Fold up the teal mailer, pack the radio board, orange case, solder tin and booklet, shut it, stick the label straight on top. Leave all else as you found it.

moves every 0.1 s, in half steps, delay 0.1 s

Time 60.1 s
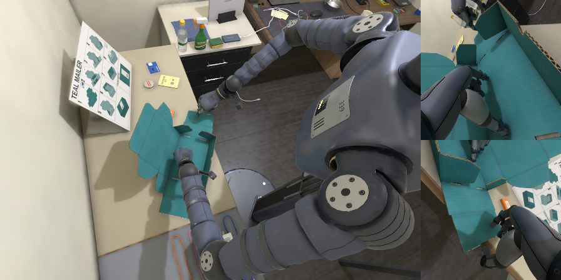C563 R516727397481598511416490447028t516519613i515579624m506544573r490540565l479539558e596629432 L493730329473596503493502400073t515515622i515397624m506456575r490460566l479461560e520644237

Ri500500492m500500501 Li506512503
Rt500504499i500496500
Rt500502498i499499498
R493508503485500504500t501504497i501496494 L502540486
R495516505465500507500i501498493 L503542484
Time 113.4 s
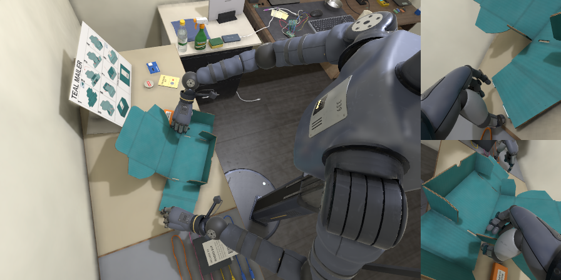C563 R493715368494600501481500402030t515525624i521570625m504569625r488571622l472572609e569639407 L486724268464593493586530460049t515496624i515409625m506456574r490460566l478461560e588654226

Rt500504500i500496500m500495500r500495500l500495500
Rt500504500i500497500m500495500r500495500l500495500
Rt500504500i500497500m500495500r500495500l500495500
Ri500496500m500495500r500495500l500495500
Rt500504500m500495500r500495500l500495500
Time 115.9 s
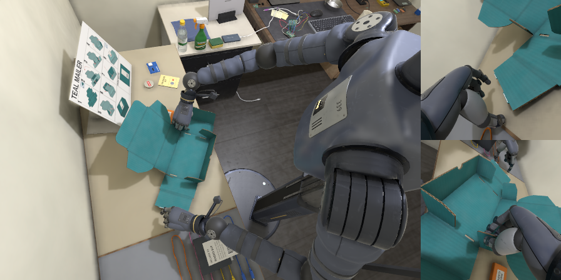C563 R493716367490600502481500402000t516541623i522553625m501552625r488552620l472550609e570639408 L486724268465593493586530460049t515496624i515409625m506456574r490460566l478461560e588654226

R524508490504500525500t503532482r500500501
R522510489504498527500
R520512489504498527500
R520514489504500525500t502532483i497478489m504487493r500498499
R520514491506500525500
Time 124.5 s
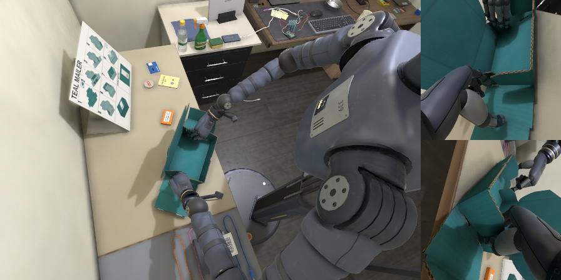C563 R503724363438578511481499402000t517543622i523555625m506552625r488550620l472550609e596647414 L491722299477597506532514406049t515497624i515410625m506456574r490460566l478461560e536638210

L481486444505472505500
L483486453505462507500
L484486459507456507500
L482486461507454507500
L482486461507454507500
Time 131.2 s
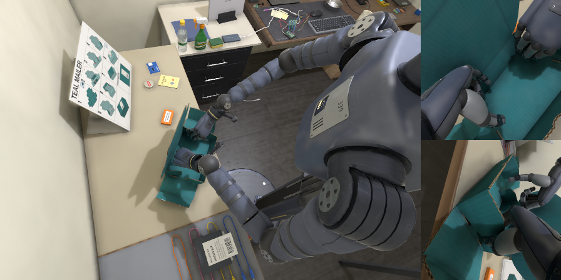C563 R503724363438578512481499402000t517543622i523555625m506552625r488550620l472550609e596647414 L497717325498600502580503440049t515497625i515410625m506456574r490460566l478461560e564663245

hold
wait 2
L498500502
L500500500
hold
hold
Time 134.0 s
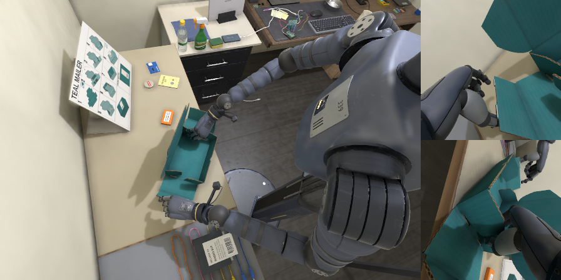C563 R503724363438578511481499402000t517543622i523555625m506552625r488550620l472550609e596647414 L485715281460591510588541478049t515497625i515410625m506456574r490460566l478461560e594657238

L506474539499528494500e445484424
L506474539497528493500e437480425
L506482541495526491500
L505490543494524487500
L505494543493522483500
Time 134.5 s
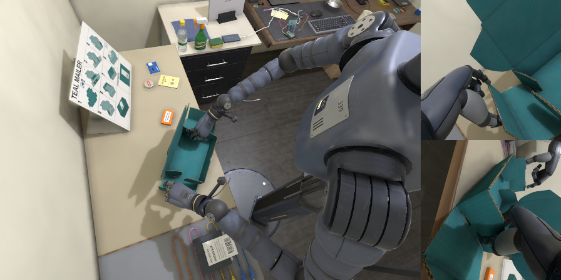C563 R503724363438578512481500402000t517543622i523555625m506552625r488550620l472550609e596647414 L488708292469594516583535456049t514497625i515410625m506456574r490460566l478461560e580653221

L506498541490520484500
L502500525493512491500t502500499
hold
L500500502
Lt503500500
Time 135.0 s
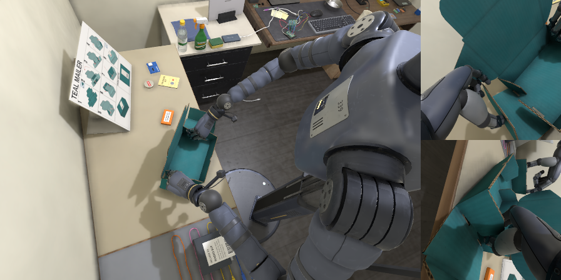C563 R503724363438578511481499402000t517543622i523555625m506552625r488550620l472550609e596647414 L490707300480597513579524443049t514497624i515410625m506456574r490460566l478461560e566652217

hold
Lt503500501
L494502497504490499500
L492502485512472502500t503500501
L492504474517460505500
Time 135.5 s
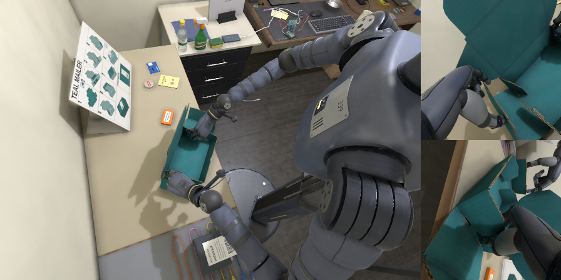C563 R503724363438578512481499402000t517542622i523555625m506552625r488550620l472550609e596647414 L489707298479596516584526452050t515498624i515410625m506456574r490460566l478461560e572653220

L491506470519456505500
L489514468522460501500t502499500
L487528466525468496500
L485540467530478491500
L484548471532488489500t502499500
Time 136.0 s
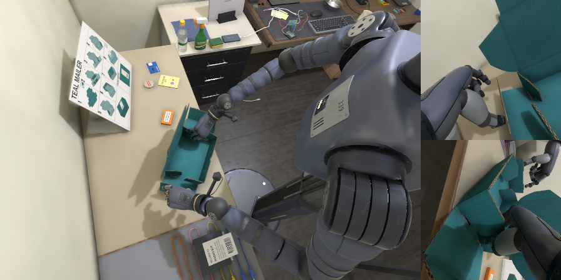C563 R503724363438578511481499402000t517543622i523555625m506552625r488550620l472550609e596647414 L487711291473592527594532485049t515497624i515410625m506456574r490460566l478461560e587656230

L485550479532496487500
L488552488532502487500
L489550492528504488500
L490544498524504492500
L493532505515502496500t503501500
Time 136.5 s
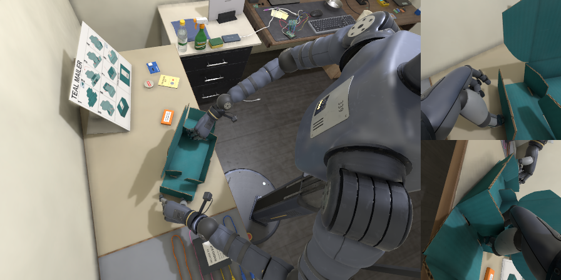C563 R503724363438578512481500402000t517542622i523555625m506552625r488550620l472550609e596647414 L485723286483583553597524494048t514496624i515410625m506456574r490460566l478461560e576654221

L498516512
L503504519t506502500
L503498521496498501500
L502490523487500504500t508502500
L504482525477500506500t510503501
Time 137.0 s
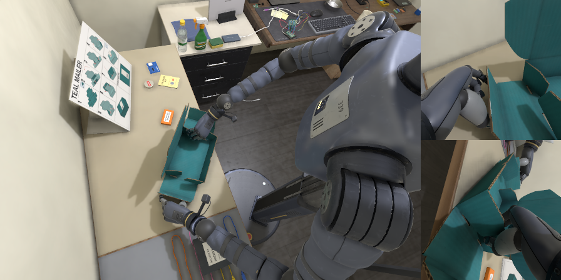C563 R503724363438578512481500402000t517542622i523555625m506552625r488550620l472550609e596647414 L485726288484582554597524494048t509496624i515410625m506456574r490460566l478461560e572654220

L504476527474498508500t512503501
L506478527477498506500t513502501
L504484523483498505500t514502501
Lt514501501
hold
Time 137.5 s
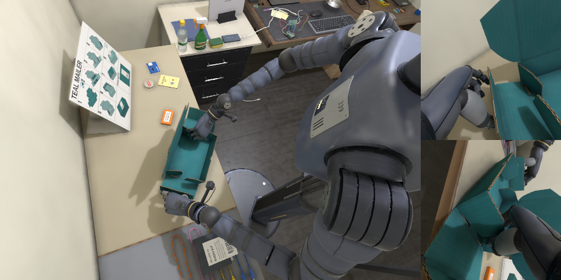C563 R503724363438578512481500402000t517542623i523555625m506552625r488550620l472550609e596647414 L485720291479590537595527487049t508497624i515410625m506456574r490460566l478461560e581657228

Lt515500501
hold
L501500508506494499500
L504498503517494495500
L504496501521494495500
L501492504517496497500t514501500
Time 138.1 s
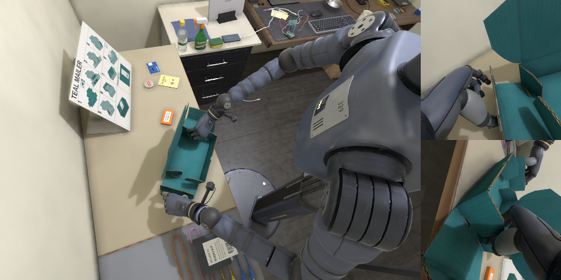C563 R503724363438578512481500402000t517542623i523555625m506552625r488550620l472550609e596647414 L486720290480588543596526491048t510496624i515410625m506456574r490460566l478461560e580655225

L500490510511496496500
L502490514509498497500t512502500
L502490514509498497500
L501490516508498499500t510503500
L502494514t508503500
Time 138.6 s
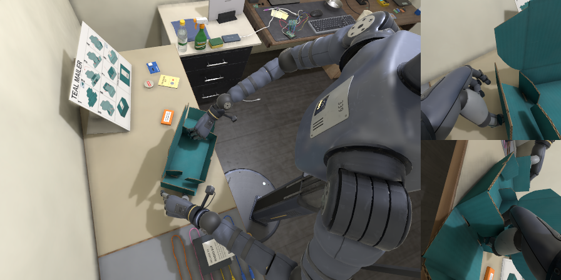C563 R503724363438578512481500402000t517542623i523554625m506552625r488550620l472550609e596647414 L486716291482584551597524494048t516496624i515410625m506456574r490460566l478461560e579654222

hold
Lt505503500
Lt504503500
Lt504504500
R500514500499500494500 Lt503504499
R498510500497500491500 L501504508500498500500
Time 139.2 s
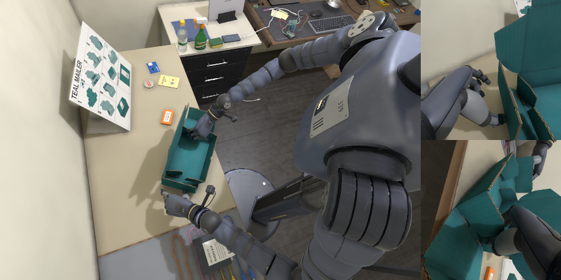C563 R503724363438578512481500402000t517542623i523555625m506552625r488550620l472550609e596647414 L486715292482583553597524494048t518496625i515410625m506456574r490460566l478461560e579654222

R496506501498500489500 Lt502504499
R496502501498500488500 Lt502504500
R494500501
R496500501 Lt502502500
R500502502499500496500
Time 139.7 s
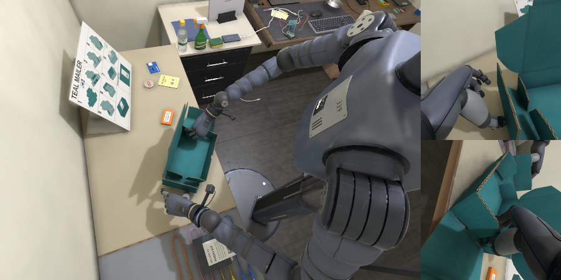C563 R502724363443582511481499402000t518543622i523555625m506552625r488549620l472550609e594646414 L486716292482583553597524495052t516500624i515410625m506456574r490460566l478461560e580654223

L500500502t502499500
Lt502498501
hold
Lt502497501
R500504500499500496500
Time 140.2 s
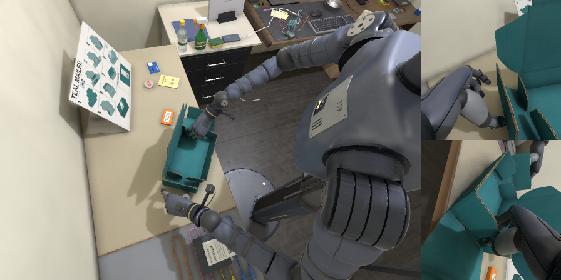C563 R502724363444582511481499402000t518543622i523555625m506552625r488549620l472550609e594646414 L486716292482583553597524495052t515500624i515410625m506456574r490460566l478461560e580654223

R498502500499500494500 Lt502496500
R496502501497500491500t502531483i496479490 L503498505500498500500t503497500
R496502501497500491500 L509498507500496500500t503497500
R496502501499500494500 L511494510498494502500
L506490513496496501500
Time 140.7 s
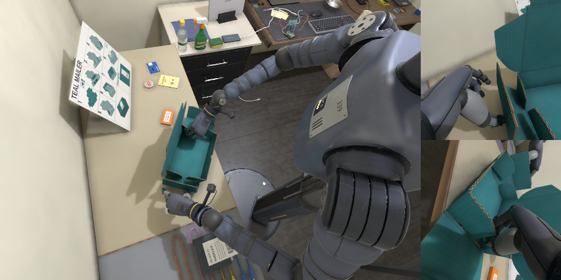C563 R502723363448585510480499402000t518543622i523556626m506552625r488549620l472550609e592645414 L488716293481583552597524497048t515496624i515410625m506456574r490460566l478461560e582655224

L503488517494498501500
L503486521491500503500
L504486523489500502500
L504488523487500504500
L506490525485498504500
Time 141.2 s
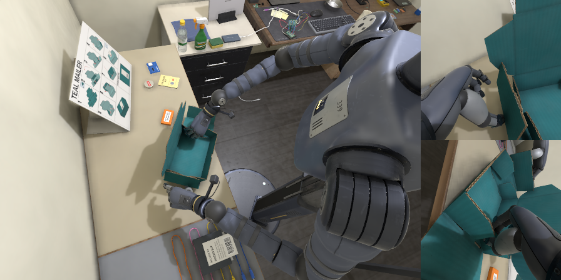C563 R501723363448585510480499402000t518543622i522556626m506552625r488549620l472550609e592645414 L489712297480586546597525495048t515496624i515410625m506456574r490460566l478461560e586656230

L506490525485498504500
Rt501530483i497477489 L503494519489498502500t503501500
L499498508
hold
hold
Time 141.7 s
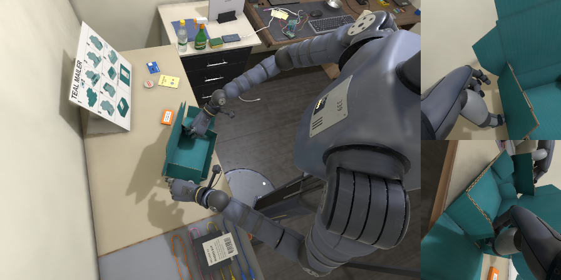C563 R501723363448585510480499402000t517543622i521556626m506552625r488549620l472550609e592645414 L490711301478590539596526493048t516496624i515410625m506456574r490460566l478461560e590658238

hold
Rt501530483r500500501 Lt502501501
L501498504
L504498513493500503500
Rr501497499 L506496523489498504500t502500500e515506535
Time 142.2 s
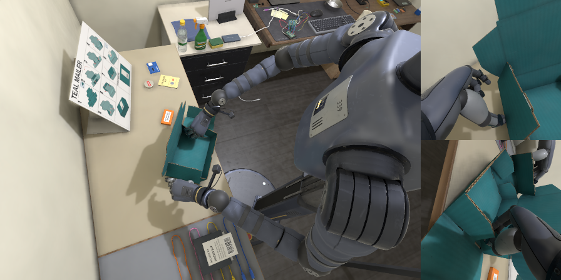C563 R501723363448585510480499402000t517543622i520556626m506552625r488549621l472550609e592645414 L490711301478590538596527493049t516497625i515410625m506456574r490460566l478461560e590658238

L508496528488498502500e512506536
L506496527486498502500e509506534
L504498523485500504500e507504532
L503498521487500504500e504502525
L503500517491500503500e499502516
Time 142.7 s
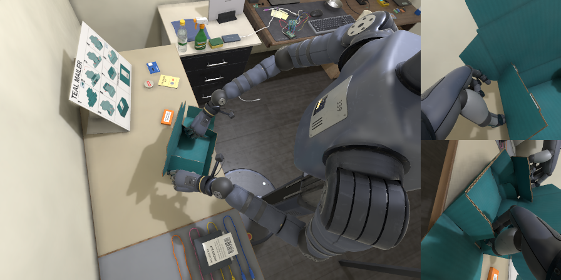C563 R501723363448585510480499402000t517543622i520556626m506552625r488548621l472550609e592646414 L492710307475593526595529490049t516497625i515410625m506456574r490460566l478461560e593660247

L502502511496500501500e499502508
Le499502504
hold
L500502502500498500500t503500499
L498502500
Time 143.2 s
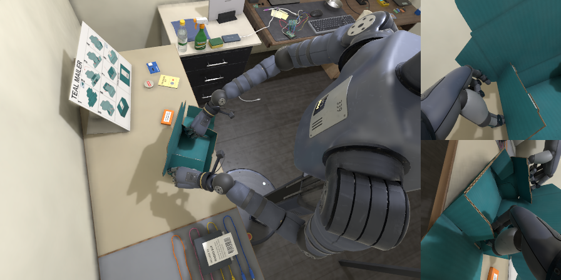C563 R501723363448585510480499402000t517543622i520556626m506552625r489548621l472550609e592646414 L492709309474594523595529489049t515497625i515410625m506456574r490460566l478461560e592660248

L497502491e494498485
Rt500530483r500499499 L495500483t503500500e487498470
L494500477e487498468
L494502477e489496468
L496502477500502500500e487494468
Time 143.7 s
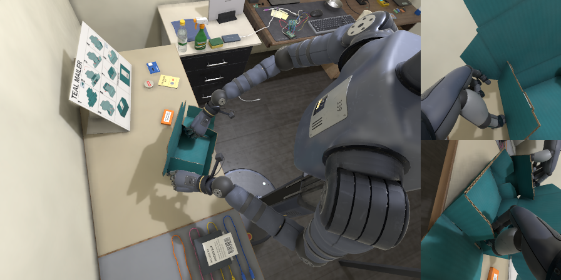C563 R501723363448585510480499402000t517543622i520556626m506552625r488548620l472550609e592645414 L491710304474594523595529490050t517498624i515410625m506456574r490460566l478461560e590660242

L497498479497506504500t501499501e486492461
L504488486492514511500e487490453
L509478493485518516500t501499501e492488460
L508468501480512513500
L504462511478506509500t500499500
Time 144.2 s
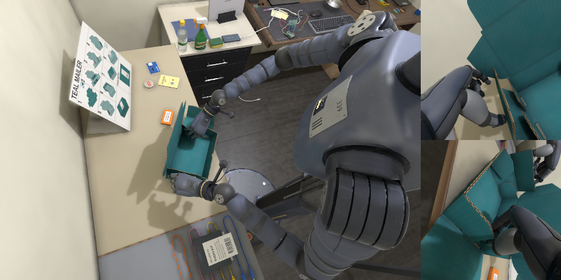C563 R501723363448585510480499402000t517543622i520556626m506552625r488548620l472550609e592645414 L492705301467593516590536476049t517497625i515410625m506456574r490460566l478461560e587657232

L501464516484510501500t498500500
L501470518493516495500
L500484510499512496500
Ri499477488m499489494r500499500
hold
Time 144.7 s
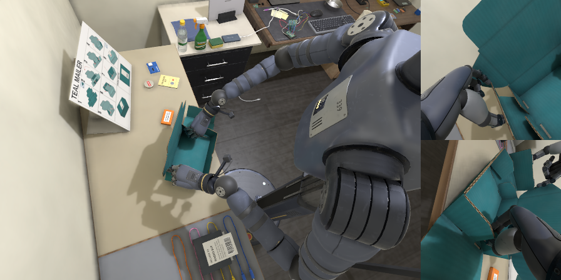C563 R501723363448585510480499402000t517543622i520556626m506552625r488548620l472550609e592645414 L492699304469594512588533466049t515497625i515410625m506456574r490460566l478461560e582657229

hold
hold
Rt499529484
L500500498
L502500498
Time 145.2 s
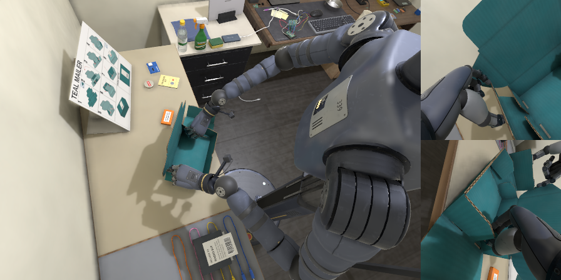C563 R501723364448585510480499402000t517543622i521556626m505552625r488549621l472550609e592645414 L492699304469594512588533466049t515497625i515410625m506456574r490460566l478461560e581657229

hold
hold
hold
L503504517497510493500
L509508532492522485500t500501499
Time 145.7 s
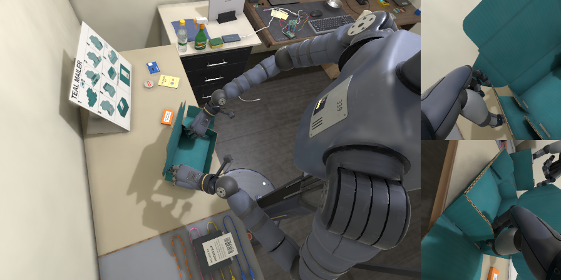C563 R502723364448585510480499402000t517543622i521556625m505552625r488548621l472550609e592645414 L493699304470595512588533465049t515497625i515410625m506456574r490460566l478461560e582657229

L508516536489526478500
L506522537486526475500
L504530539482522471500
L502538537481516469500
L500542528482508471500
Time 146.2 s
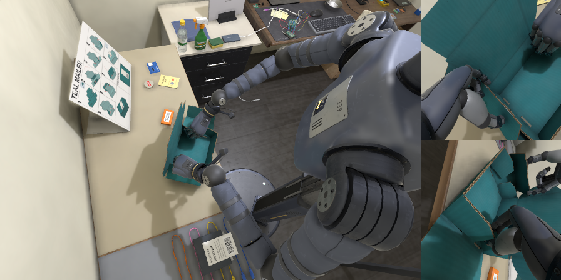C563 R501723363448585510480499402000t517543622i521556625m505552625r488549621l472550609e592645414 L496705314494600503582507443050t514497624i515410625m506456574r490460566l478461560e561658228

L499538518484500475500
L499524508490498486500t502500501
hold
hold
Lt503498501
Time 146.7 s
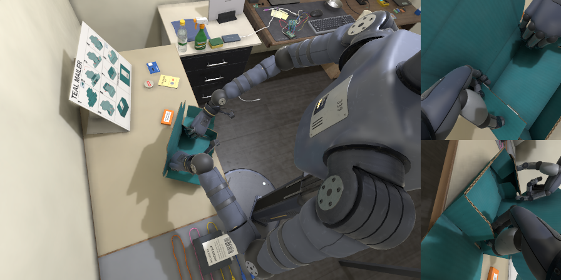C563 R502723364448585510480499402000t517543622i521556625m505552625r488549621l472550609e592645414 L496711318510599493581488442051t513499624i515410625m506456574r490460566l478461560e551659237

L504512499t504498501
L505520505500496500500t504497501
L506528513498494498500
L509534520500492500500t506496501
L511534520505492509500t504497501i500501500
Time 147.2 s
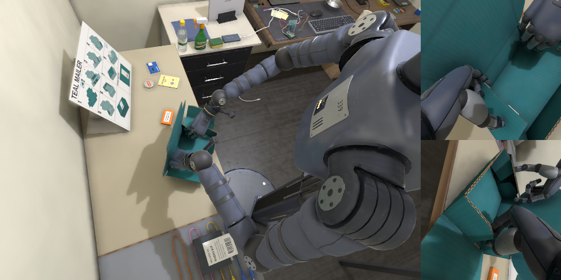C563 R502723364448585510480499402000t517543622i521556625m505552625r488549621l472550609e592645414 L496712320512599492582485444053t513501624i515409625m506456574r490460566l478461560e551660240

L514532516513496520500t503491501i500507500m500500499r500500499l501500499
L514526512518500527500t503483501i500514500m500500497r500500497l501500497
L512526504513500520500t502475501i501520500
L505532495t505473501i501515499m500500497r500500497l501500497
L499534494t507476501i500508499m500500497r500500497l501500497
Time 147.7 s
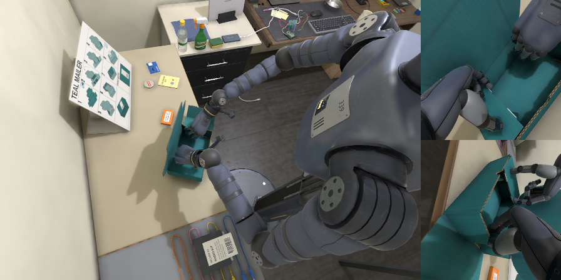C563 R502723364448585510480499402000t516543622i521556625m505552625r488549621l472550609e591645414 L498713326502600498583498445045t507502623i516428625m506456571r490460563l479461557e557662243

R498504498499500496500 Lt508478502i499500500m500500497r500500497
Lt508480502i499496501m500500497r500500497l500500498
Rt499529484i498478489m500490495r499500500 L495534491t510494502i499479501m500500505r500499504l500500504
R496502499500500500500 Lt512493501
Lt514491501l500500504
